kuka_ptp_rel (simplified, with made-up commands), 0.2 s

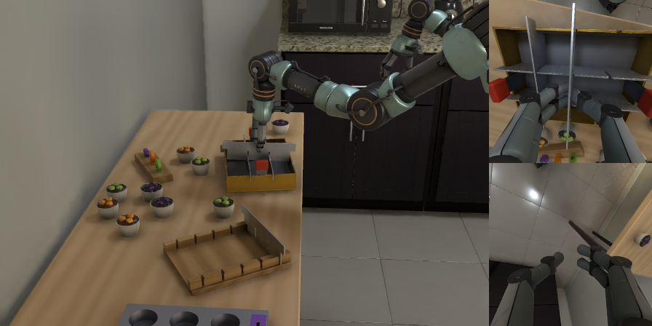R joints 21 24 107 34 -110 -50, 535 -311 159, 26 14 -96, 45 86 25, 19, tips 0 -19 146, 12 18 147, -12 17 147. L joints 44 -1 59 0 -96 -47, 659 224 80, 12 -1 -99, -66 74 -9, 0, tips 0 6 144, 12 -7 146, -12 -7 146. Torso joints 793. Base. Camera -289 1441 756, 57 -70 -43, -78 -63 -2

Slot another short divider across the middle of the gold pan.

R: GRIP(19.6)
L: PTP_REL {A1 2.96, A2 1.39, A3 -6.82, A4 3.59, A5 1.38, A6 -0.40}
L: GRIP(0.3)
